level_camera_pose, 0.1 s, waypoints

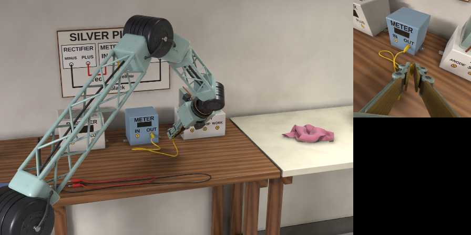R -14 862 2080, -45 68 57, 80 2 60, 10. Base. Camera 948, 0 35 93, 100 0 0
R496715770455568557580502560010 B500500500

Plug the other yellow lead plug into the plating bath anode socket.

R508716776468569565590500544000
